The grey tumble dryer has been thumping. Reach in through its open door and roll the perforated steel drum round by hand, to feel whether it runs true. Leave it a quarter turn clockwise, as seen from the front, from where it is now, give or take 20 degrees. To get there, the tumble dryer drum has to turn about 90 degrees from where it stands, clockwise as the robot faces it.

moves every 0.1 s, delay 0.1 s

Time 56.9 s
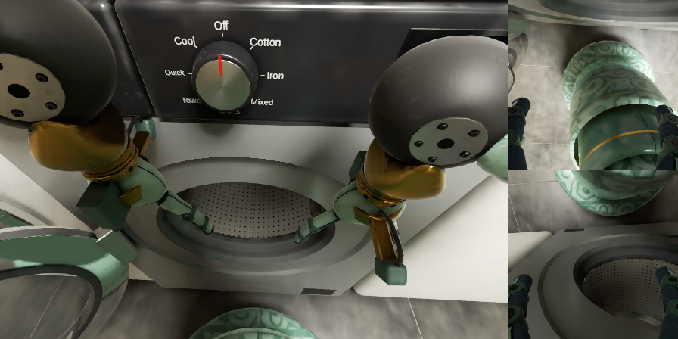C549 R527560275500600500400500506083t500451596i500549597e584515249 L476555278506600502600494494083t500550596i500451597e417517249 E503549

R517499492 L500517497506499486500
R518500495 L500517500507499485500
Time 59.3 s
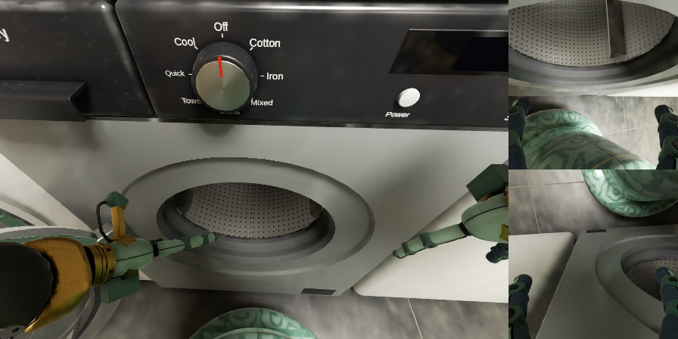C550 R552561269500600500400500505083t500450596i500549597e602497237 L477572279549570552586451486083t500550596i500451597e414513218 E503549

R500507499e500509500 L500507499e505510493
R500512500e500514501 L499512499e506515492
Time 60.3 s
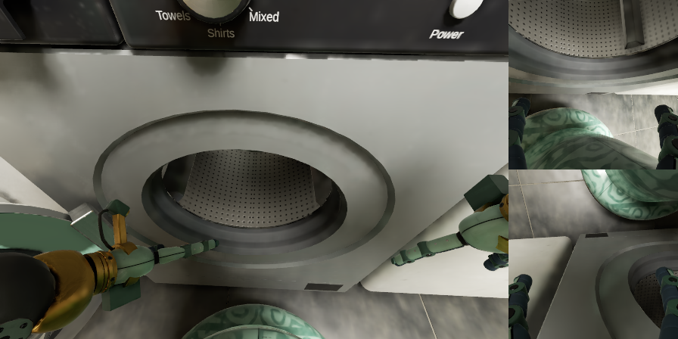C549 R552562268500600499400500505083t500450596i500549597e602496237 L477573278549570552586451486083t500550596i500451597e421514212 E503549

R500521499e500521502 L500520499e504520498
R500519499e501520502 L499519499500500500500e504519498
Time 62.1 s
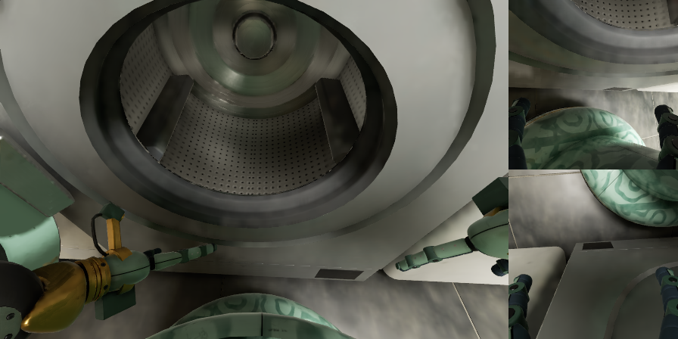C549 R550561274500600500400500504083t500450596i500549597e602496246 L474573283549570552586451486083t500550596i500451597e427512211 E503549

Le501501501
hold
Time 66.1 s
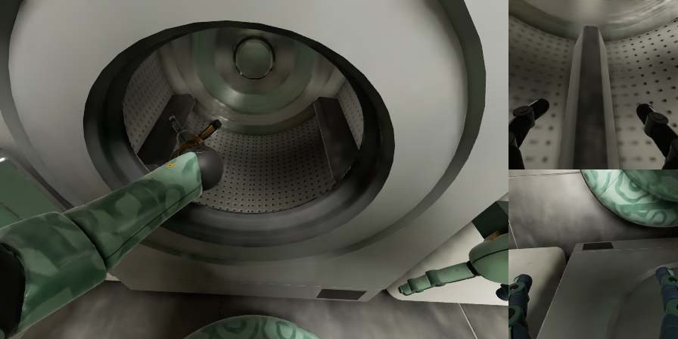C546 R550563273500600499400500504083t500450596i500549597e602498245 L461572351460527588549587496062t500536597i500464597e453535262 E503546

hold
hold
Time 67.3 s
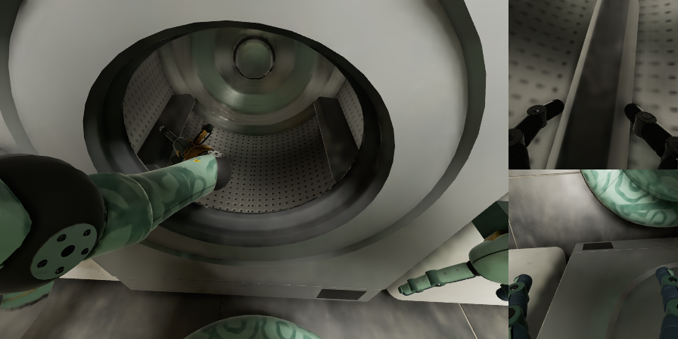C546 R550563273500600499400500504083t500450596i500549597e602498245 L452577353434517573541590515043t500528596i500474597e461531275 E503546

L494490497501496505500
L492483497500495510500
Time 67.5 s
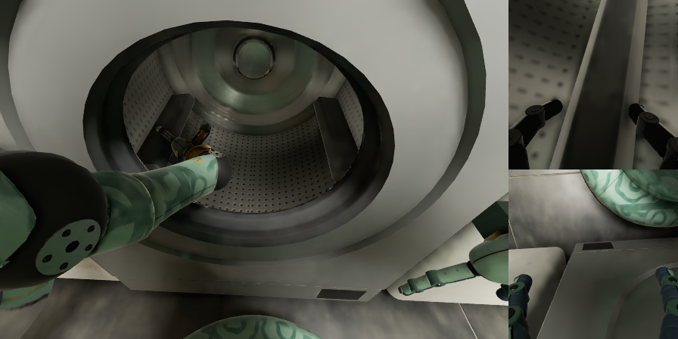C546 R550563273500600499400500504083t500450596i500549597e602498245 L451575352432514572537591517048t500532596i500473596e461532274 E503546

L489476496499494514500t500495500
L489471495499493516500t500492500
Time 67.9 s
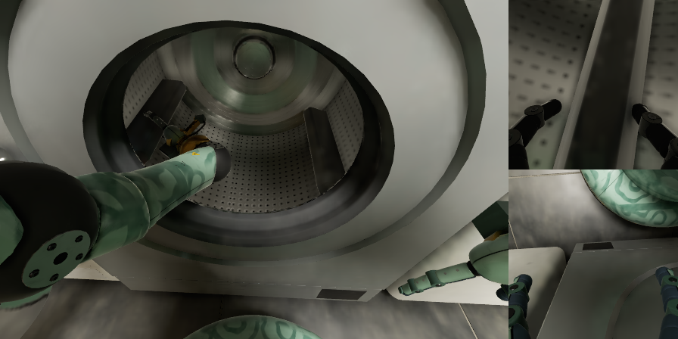C546 R550563273500600499400500504083t500450596i500549597e602498245 L447563351423499564514597518046t500530596i500473596e459532272 E503546

L495466493497493517500t500493500
L498464494497493517500
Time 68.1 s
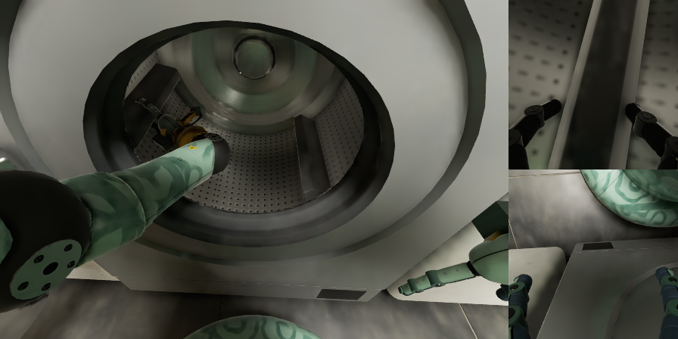C546 R550563273500600499400500504083t500450596i500549597e602498245 L446556349420491560500599516043t500527596i500473596e458533271 E503546

L501463494496493516500
L503463494495494516500
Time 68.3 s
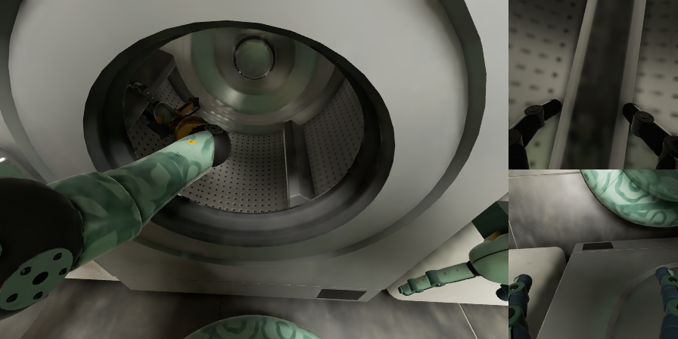C546 R550563273500600499400500504083t500450596i500549597e602497245 L446548348419483556487598512042t500526597i500473596e457533269 E503546

L506464495495495516500
L509465495495495517500t500498499
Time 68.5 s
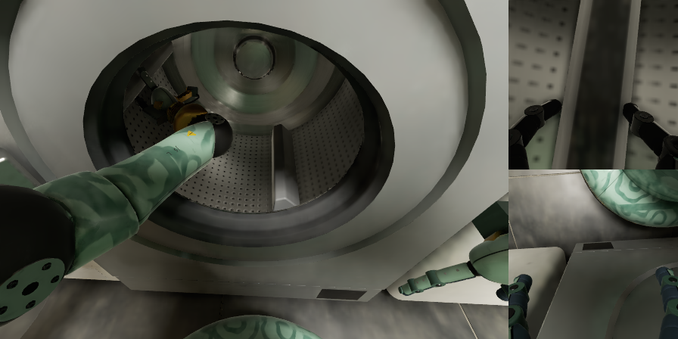C546 R550563273500600499400500504083t500450596i500549597e602497245 L447540347419475553475596507042t500526597i500473596e456533269 E503546

L511467496494496517500
L514469497494496516500
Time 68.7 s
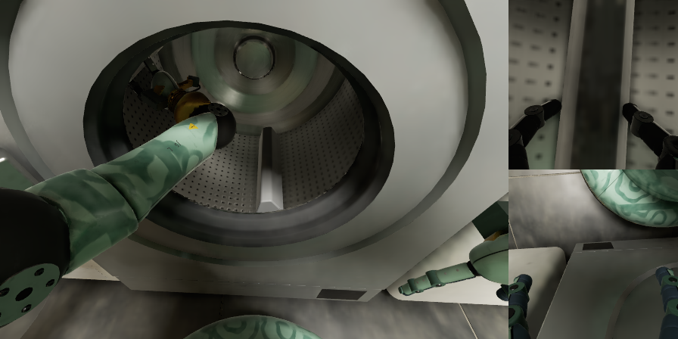C546 R550563273500600499400500504083t500450596i500549597e602497245 L450532346421467552462592502042t500526596i500473596e456534268 E503546

L516471497495496516500t500499500
L517473497495497517500t500499500
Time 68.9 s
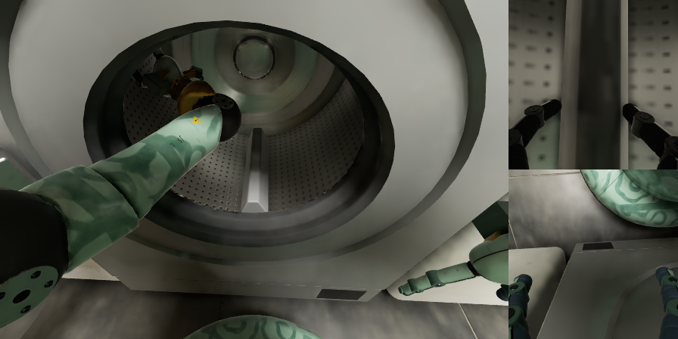C546 R550563273500600499400500504083t500450596i500549597e602498245 L454526345424459551451587497043t500526596i500473596e456534269 E503546

L518475498496497517500t500499500
L519476498496497517500t500499500
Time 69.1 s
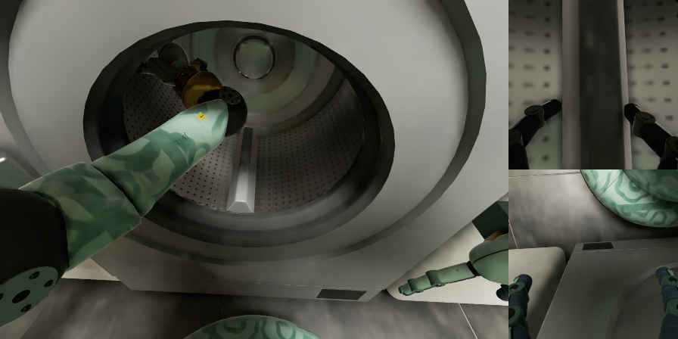C546 R550563273500600499400500504083t500450596i500549597e602497245 L458520345429451551440580493043t500527596i500473596e456533269 E503546

L520478498496497517500
L522480498497497517500
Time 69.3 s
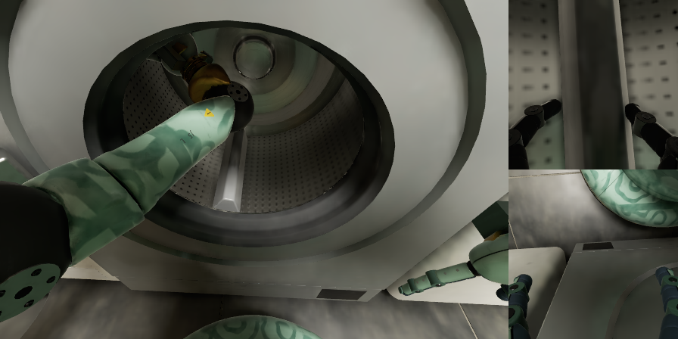C546 R550563273500600499400500504083t500450596i500549597e602497245 L462515345435444551430571489044t500528596i500473596e456533270 E503546

L521483498498497516500
L516488498499498512500
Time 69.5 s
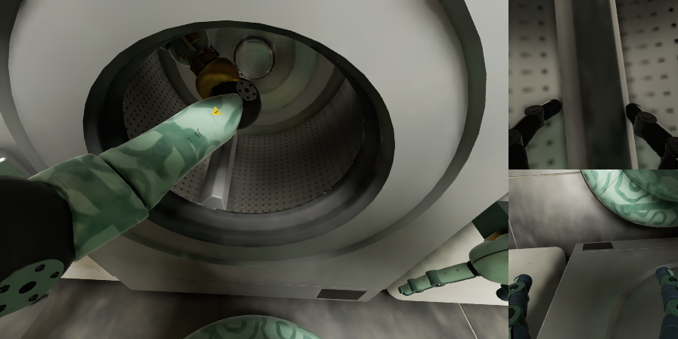C546 R550563273500600499400500504083t500450596i500549597e602497245 L467511344441437550422561486044t500527596i500473596e457533271 E503546

L511492499500499508500
L505496499500500504500t500501500
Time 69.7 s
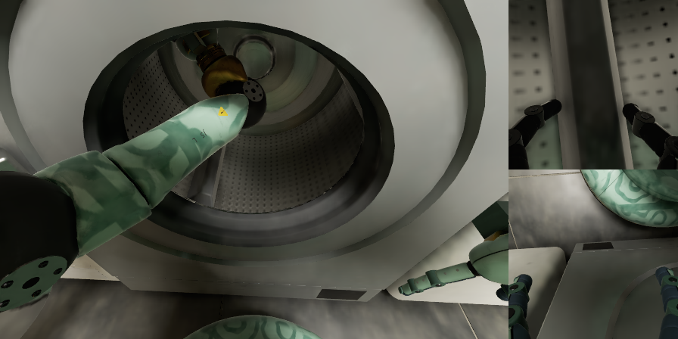C546 R550563273500600499400500504083t500450596i500549597e602498245 L470509344445433550418556485042t500526596i500473596e457533271 E503546

hold
hold
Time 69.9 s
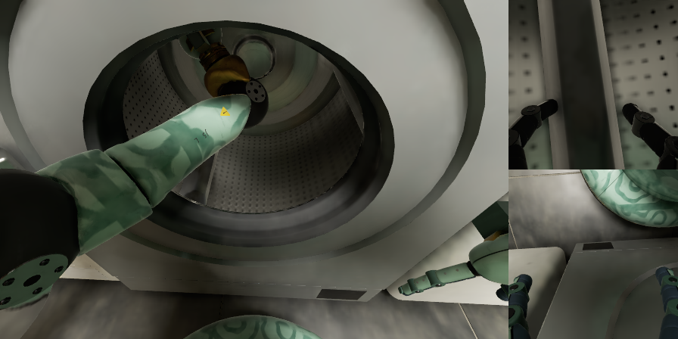C546 R550563273500600499400500504083t500450596i500549597e601498245 L471509344446433550418555485046t500527596i500469596e457533271 E503546

L499499500i500504500
Lt500508500i500497500
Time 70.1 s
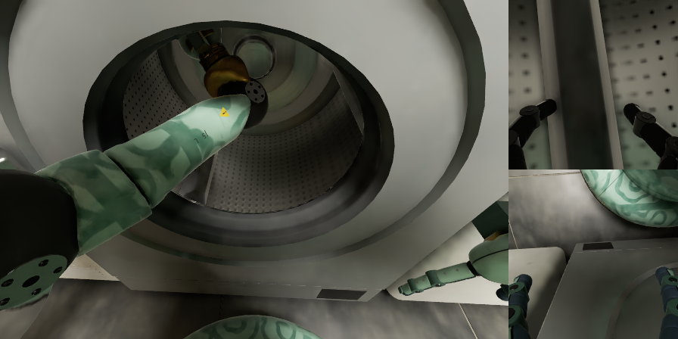C546 R550563273500600499400500504083t500450596i500549597e601498245 L471509344446433550418555485046t500527596i500470596e457533271 E503546

L500501500498501500500t500518500i500483500
L501503501497502501500t500521500i500476499
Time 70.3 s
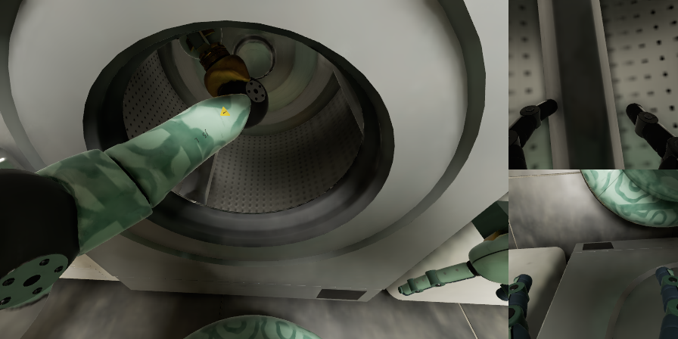C546 R550563273500600499400500504083t500450596i500549597e601498245 L471510344446433552418555485059t500535597i500465597e457533271 E503546

L503505502495504502500t500514500i500484499
L505507503493505503500i500495499
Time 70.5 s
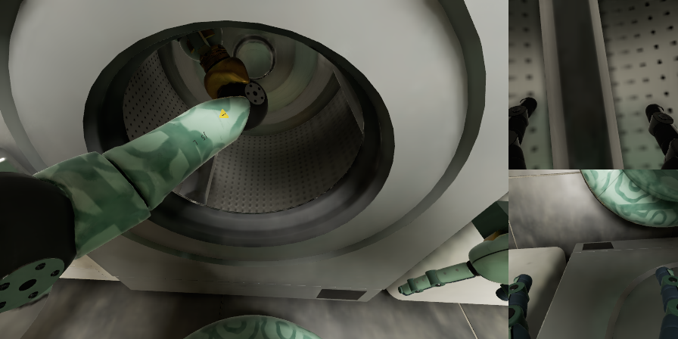C546 R550563273500600499400500504083t500450596i500549597e602498245 L472511345449434555416553485083t500548597i500449596e456533270 E503546

L506511503490507504500
L506514504488509504500i500501500
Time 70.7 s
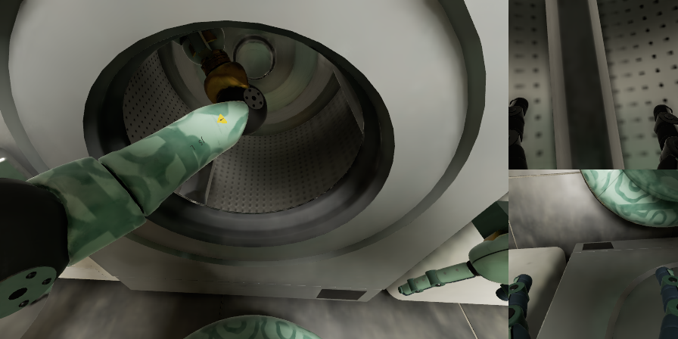C546 R550563273500600499400500504083t500450596i500549597e602498245 L473513346454437563414549486083t500549597i500450596e455533269 E503546

L504516504486509504500
L502518504485509504500
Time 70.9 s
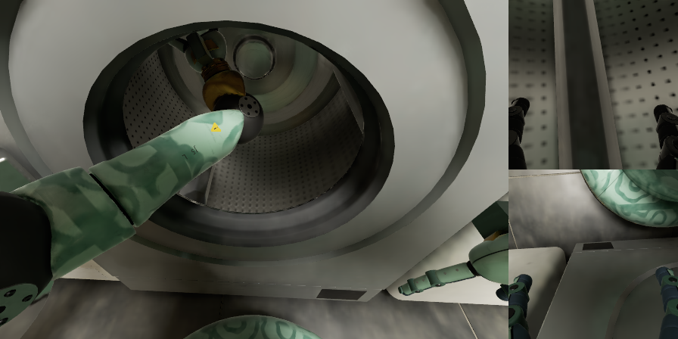C546 R550563273500600499400500504083t500450596i500549597e602498245 L475517347460443572412545487083t500549597i500450596e453534267 E503546

L503517503484509503500
L504518501483509502500
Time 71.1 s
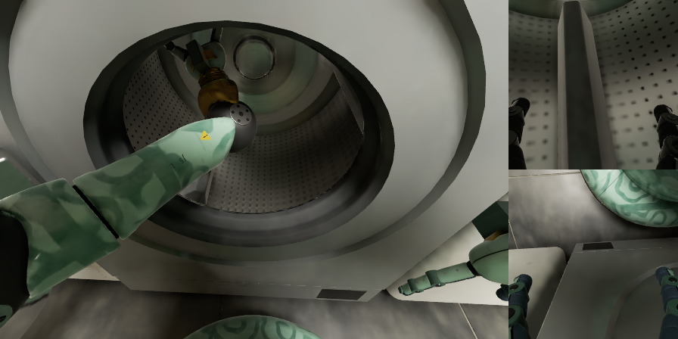C546 R550563273500600499400500504083t500450596i500549597e602498245 L475521348467452581410541488083t500549597i500450596e451534264 E503546

L503518499484508502500
L502517498484508501500
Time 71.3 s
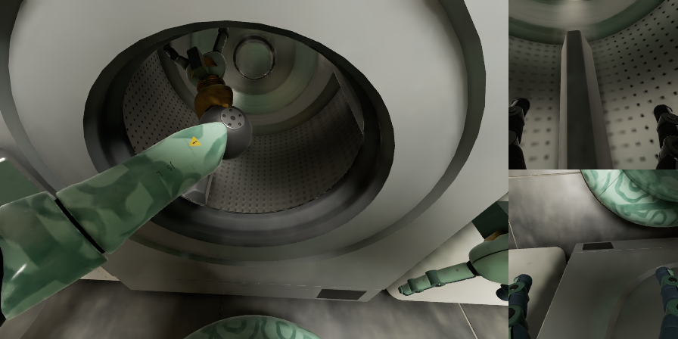C546 R550563273500600499400500504083t500450596i500549597e602498245 L476526348473462589408538488083t500549597i500450596e449535261 E503546

L501517496483509500500
L501518493484509499500
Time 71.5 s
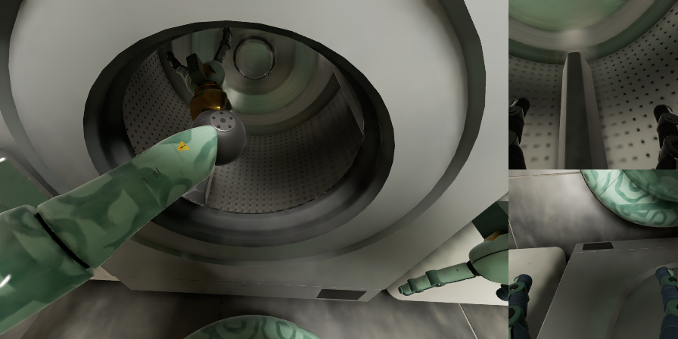C546 R550563273500600499400500504083t500450596i500549597e602498245 L477530348479474594408537490083t500549597i500450596e448535257 E503546

L500519489484509498500
L499519485484509497500
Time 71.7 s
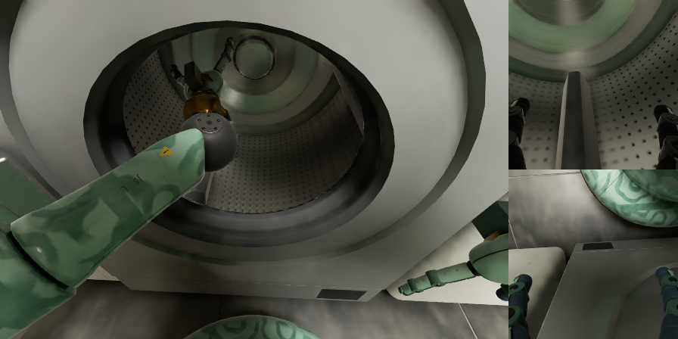C546 R550563273500600499400500504083t500450596i500549597e602498245 L477535346486487598407537492083t500549597i500450596e446535253 E503546

L500518480485510495500
L500518475485510494500
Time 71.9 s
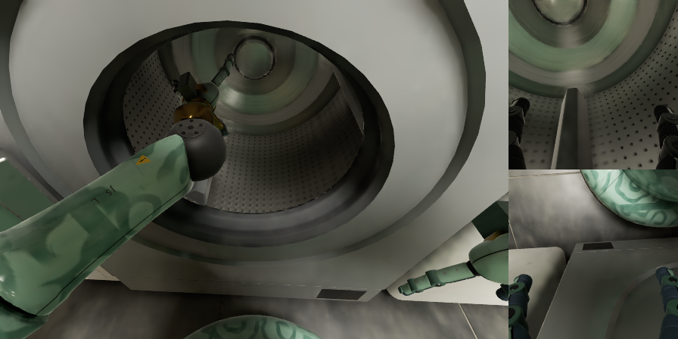C546 R550563273500600499400500504083t500450596i500549597e602498245 L477539341493499600408539494083t500549597i500450596e443534248 E503546

L501517469486510493500
L501515465487510492500
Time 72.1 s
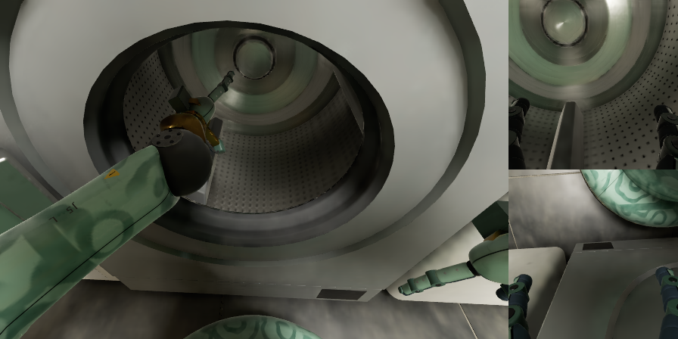C546 R550563273500600499400500504083t500450596i500549597e602498245 L478543335501510599410544497083t500549597i500450596e439533242 E503546

L500513462487510492500
L499511460488510491500e472484478
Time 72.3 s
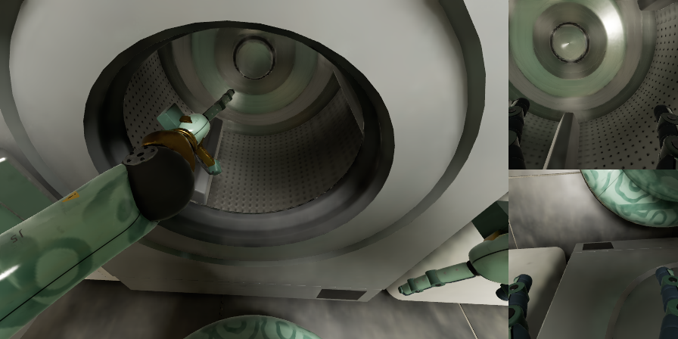C546 R550563273500600499400500504083t500450596i500549597e602498245 L478547326510520598413549499083t500549597i500450596e434530237 E503546

L497508457489511490500e468479478
L493505455490512490500e467474476
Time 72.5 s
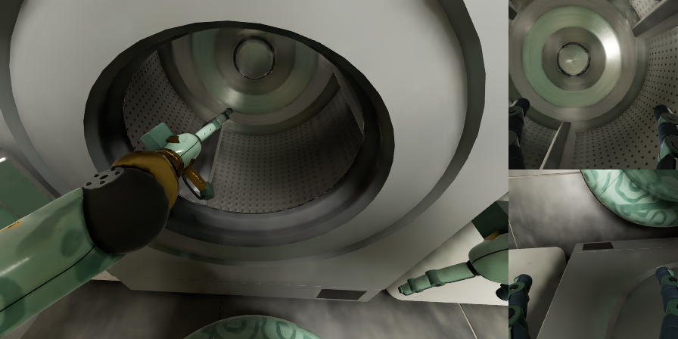C546 R550563273500600499400500504083t500450596i500549597e602498245 L478549317520527594417555502083t500549597i500450596e427525231 E503546

L486501453491511492500e465466474
L479497452492510495500e464459475
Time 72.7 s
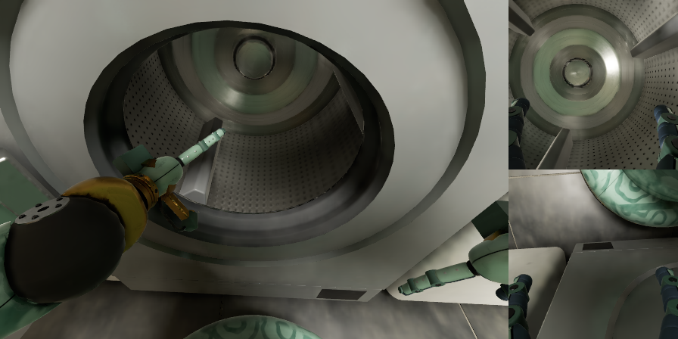C546 R550563273500600499400500504083t500450596i500549597e602498245 L475549306530532590421561504083t500549597i500450596e419518226 E503546

L475498455492508499500e469457477
L474501460492505503500
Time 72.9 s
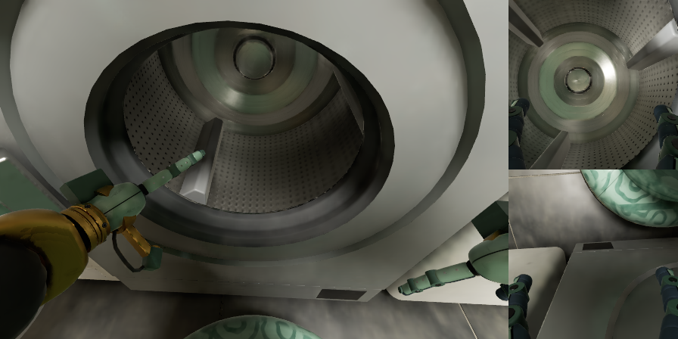C546 R550563273500600499400500504083t500450596i500549597e602498246 L470549296536537585422562506083t500549597i500450596e412508220 E503546

L477503471494502505500
L483503482496501505500
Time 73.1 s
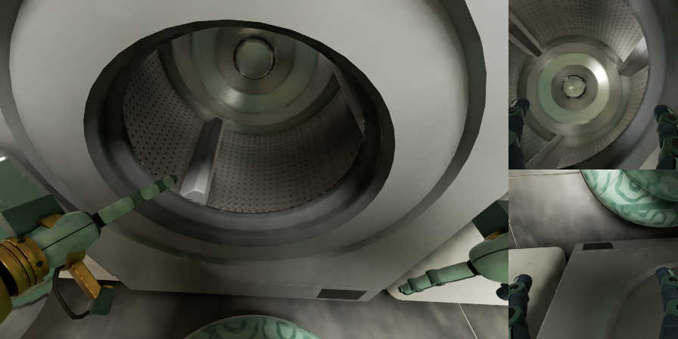C546 R550563273500600499400500504083t500450596i500549597e602497246 L465550289536543583420560504083t500549597i500450596e408500217 E503546

L491501491
hold
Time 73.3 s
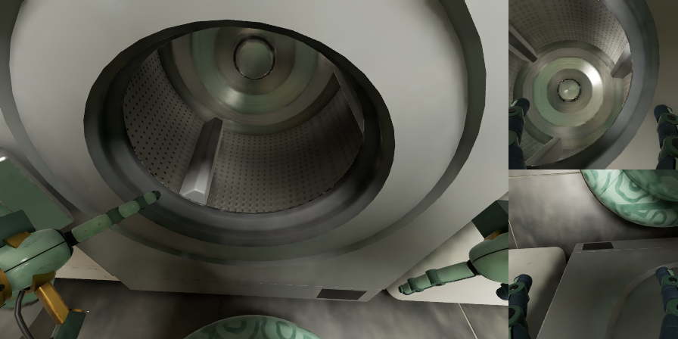C546 R550563273500600499400500504083t500450596i500549597e602498246 L463550287536545582419558504083t500549597i500450596e407498216 E503546

L499500500500500500500
hold
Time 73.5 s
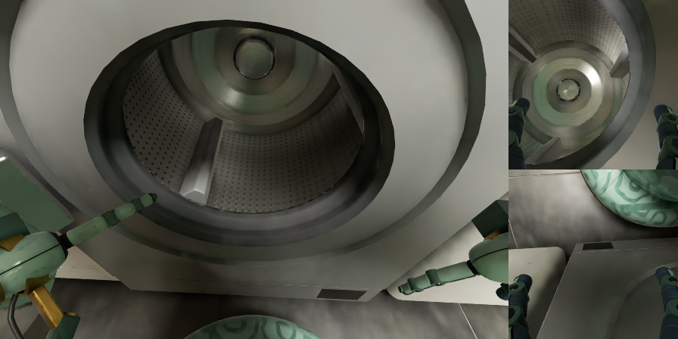C546 R550563273500600499400500504083t500450596i500549597e602498246 L463550287536545582419558504083t500549597i500450596e407498216 E503546

hold
hold
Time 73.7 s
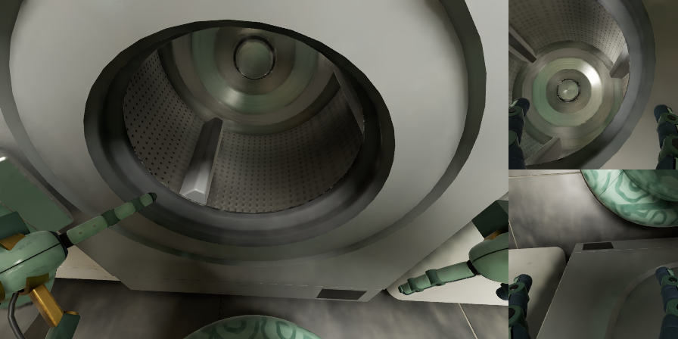C546 R550563273500600499400500504083t500450596i500549597e602498246 L462550287536545582418558504083t500549597i500450596e407498216 E503546

hold
hold
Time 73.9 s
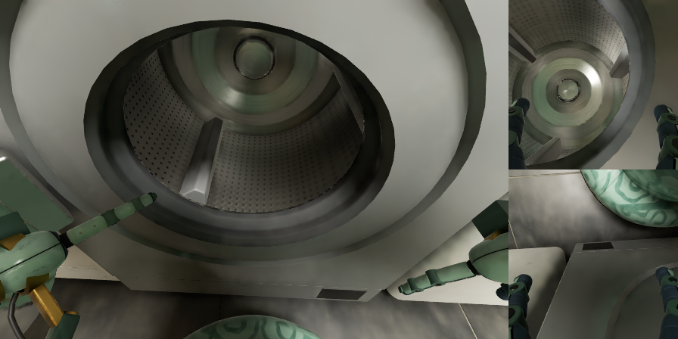C546 R550563273500600499400500504083t500450596i500549597e602498246 L462550287536545582418558504083t500549597i500450596e407498216 E503546

hold
hold
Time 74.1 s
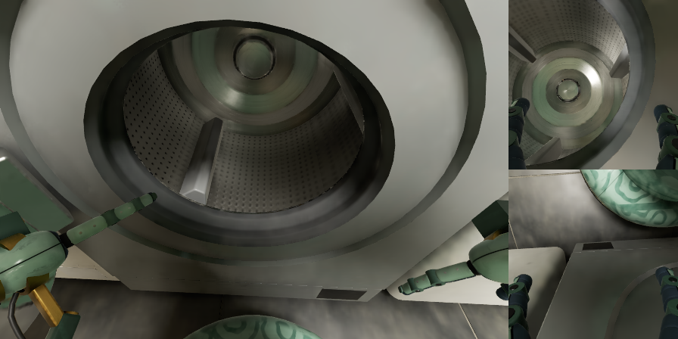C546 R550563273500600499400500504083t500450596i500549597e602498246 L463550287536545582418558504083t500549597i500450596e407498216 E503546

hold
hold
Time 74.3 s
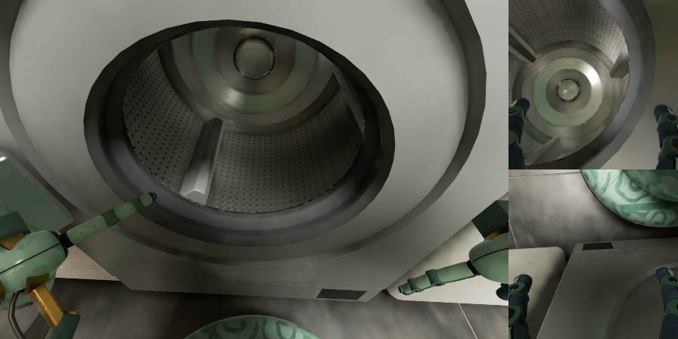C546 R550563273500600499400500504083t500450596i500549597e602498246 L463550287536545582418558504083t500549597i500450596e407498216 E503546

hold
hold
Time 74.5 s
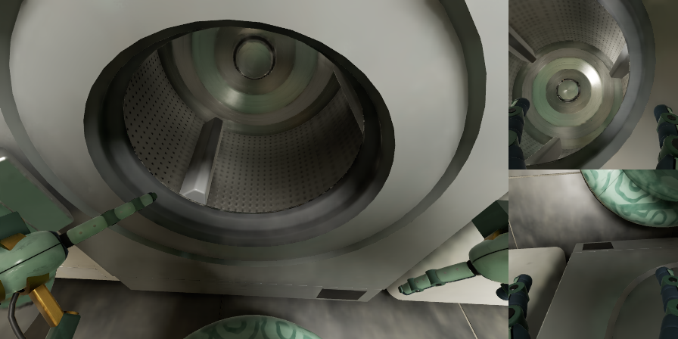C546 R550563273500600499400500504083t500450596i500549597e602498246 L463550287536545582418558504083t500549597i500450596e407498216 E503546

hold
hold
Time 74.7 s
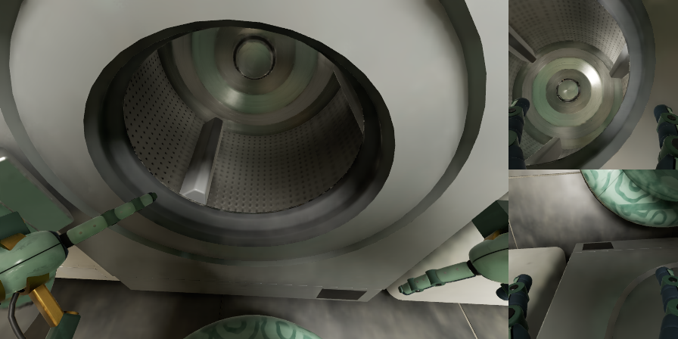C546 R550563273500600499400500504083t500450596i500549597e602498246 L463550287536545582418558504083t500549597i500450596e407498216 E503546

hold
